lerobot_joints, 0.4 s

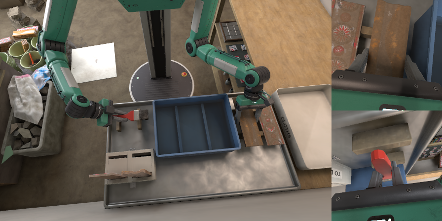R joints 18 39 -30 100 81 -75 116, 512 -179 826, -1 68 -73, -100 -1 1, 19. L joints 9 -7 27 109 5 -83 153, 571 379 826, 56 0 -83, 1 -100 0, 75. Torso joints 698. Base. Camera 815 12 1570, -40 0 -92, 7 100 -3
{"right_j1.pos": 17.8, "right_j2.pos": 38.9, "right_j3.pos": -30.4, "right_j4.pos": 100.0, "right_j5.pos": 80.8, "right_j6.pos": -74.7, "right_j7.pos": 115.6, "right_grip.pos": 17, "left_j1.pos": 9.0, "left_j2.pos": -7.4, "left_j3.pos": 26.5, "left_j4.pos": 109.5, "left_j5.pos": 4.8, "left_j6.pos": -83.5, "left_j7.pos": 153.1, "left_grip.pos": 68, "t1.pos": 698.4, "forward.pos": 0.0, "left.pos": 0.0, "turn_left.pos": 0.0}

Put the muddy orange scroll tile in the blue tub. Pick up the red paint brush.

{"right_j1.pos": 23.7, "right_j2.pos": 42.4, "right_j3.pos": -30.1, "right_j4.pos": 108.3, "right_j5.pos": 80.6, "right_j6.pos": -80.7, "right_j7.pos": 117.4, "right_grip.pos": 0, "left_j1.pos": 12.7, "left_j2.pos": -5.1, "left_j3.pos": 23.9, "left_j4.pos": 115.8, "left_j5.pos": 7.1, "left_j6.pos": -95.2, "left_j7.pos": 151.7, "left_grip.pos": 59, "t1.pos": 699.1, "forward.pos": 0.1, "left.pos": 0.2, "turn_left.pos": 0.0}
